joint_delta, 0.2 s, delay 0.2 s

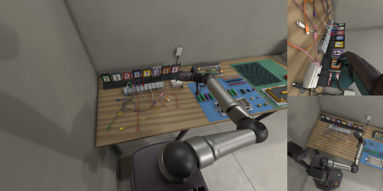R joints 83 93 86 81 -39 42 -119, 621 -266 117, 74 -9 -67, 24 96 13, 13, tips 17 27 106, 18 67 107, 7 43 74, -10 40 66, -21 39 60. Torso joints 681. Base. Camera 15 136 759, 60 -12 -79, -19 -98 0

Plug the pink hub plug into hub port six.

R456345408545508445789500i500500500m500500500r500500500l501500500 T501 B500500500
